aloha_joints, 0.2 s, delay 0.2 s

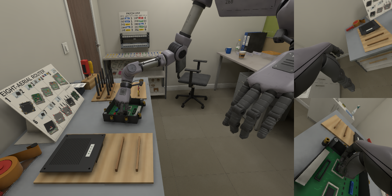R joints 12 13 72 47 -59 -67, 510 -298 893, 11 -2 -99, 65 76 6, 22, tips 14 31 122, 21 57 122, 5 79 126, -12 43 56, -28 40 51. L joints 9 12 127 20 -98 -3, 470 280 1173, 0 0 -100, -97 26 0, 96, tips 15 12 123, 26 -106 124, 5 -106 125, -16 -106 122, -40 -102 103. Torso joints 678. Base. Camera 796 379 1366, -47 -74 -47, -83 55 -3
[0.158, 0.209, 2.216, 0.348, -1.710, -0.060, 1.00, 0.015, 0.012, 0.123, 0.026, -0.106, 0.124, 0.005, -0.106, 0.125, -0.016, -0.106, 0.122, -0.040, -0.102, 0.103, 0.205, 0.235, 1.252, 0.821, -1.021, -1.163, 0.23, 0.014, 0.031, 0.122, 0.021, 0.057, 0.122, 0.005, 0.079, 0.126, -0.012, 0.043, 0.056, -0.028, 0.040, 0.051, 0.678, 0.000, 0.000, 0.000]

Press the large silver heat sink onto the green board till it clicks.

[0.157, 0.209, 2.214, 0.348, -1.709, -0.061, 1.00, 0.015, 0.012, 0.123, 0.026, -0.105, 0.124, 0.005, -0.106, 0.125, -0.016, -0.106, 0.122, -0.040, -0.102, 0.103, 0.215, 0.236, 1.260, 0.815, -1.036, -1.151, 0.07, 0.018, 0.058, 0.111, 0.021, 0.054, 0.120, 0.005, 0.051, 0.117, -0.012, 0.043, 0.056, -0.028, 0.040, 0.051, 0.678, 0.000, 0.000, 0.000]
